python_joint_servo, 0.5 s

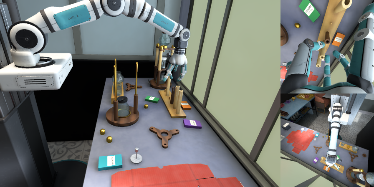R joints -11 61 52 0 66 49, 765 134 197, 0 0 -100, 79 -62 0, 35, tips 0 -26 147, 111 -36 131, 15 21 147, -15 20 147, -113 -36 129. Torso joints 732. Base. Camera 349 -737 531, 20 88 -43, 98 -20 4
arm.servo_j([-0.186, 1.067, 0.912, 0.003, 1.158, 0.852])
arm.gripper.move(0.035)
arm.move_thumb(0.000, -0.026, 0.147)
arm.move_index(0.111, -0.036, 0.131)
arm.move_middle(0.015, 0.021, 0.147)
arm.move_ring(-0.015, 0.020, 0.147)
arm.move_little(-0.113, -0.036, 0.129)
torso.move(0.732)
base.move(0.000, 0.000, 0.000)

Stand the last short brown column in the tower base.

arm.servo_j([-0.186, 1.074, 0.911, 0.000, 1.155, 0.511])
arm.move_thumb(0.000, -0.025, 0.147)
arm.move_index(0.113, -0.037, 0.129)
arm.move_middle(0.015, 0.020, 0.147)
arm.move_ring(-0.014, 0.020, 0.147)
